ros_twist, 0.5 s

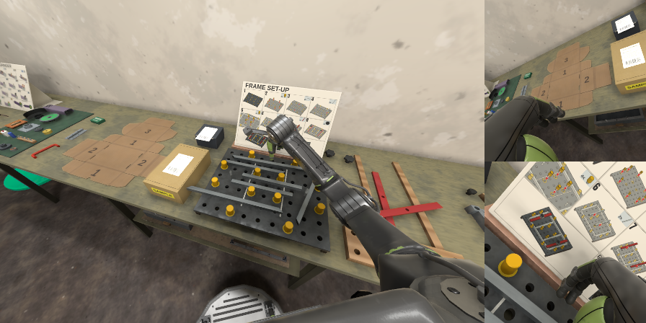R 582 -227 925, -2 -5 -100, 94 -35 0, 31, tips 15 24 124, 24 70 125, 6 70 125, -10 40 66, -21 39 60. L 303 432 1179, 0 0 -100, -100 0 0, 96, tips 15 12 123, 21 -106 124, 4 -106 125, -13 -107 122, -28 -104 102. Base. Head -10 45. Camera 102 -13 1390, 70 -12 -71, -18 -98 0

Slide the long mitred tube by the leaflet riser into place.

right_twist: {linear: {x: -0.007, y: -0.005, z: -0.030}, angular: {x: 0.07, y: -0.02, z: -0.10}}
right_gripper: {position: 0.031}
right_thumb: {thumb_x: 0.000, thumb_y: 0.000, thumb_z: 0.000}
right_index: {index_x: 0.000, index_y: 0.000, index_z: 0.000}
right_middle: {middle_x: 0.000, middle_y: 0.000, middle_z: 0.000}
right_ring: {ring_x: 0.000, ring_y: 0.000, ring_z: 0.000}
right_little: {little_x: 0.000, little_y: 0.000, little_z: 0.000}
left_twist: {linear: {x: 0.001, y: 0.001, z: 0.000}, angular: {x: 0.00, y: 0.00, z: 0.00}}
left_gripper: {position: 0.096}
left_thumb: {thumb_x: 0.000, thumb_y: 0.000, thumb_z: 0.000}
left_index: {index_x: 0.000, index_y: 0.000, index_z: 0.000}
left_middle: {middle_x: 0.000, middle_y: 0.000, middle_z: 0.000}
left_ring: {ring_x: 0.000, ring_y: 0.000, ring_z: 0.000}
left_little: {little_x: 0.000, little_y: 0.000, little_z: 0.000}
cmd_vel: {linear: {x: 0.000, y: 0.000}, angular: {z: 0.000}}
head: {pan: 0.00, tilt: 0.00}
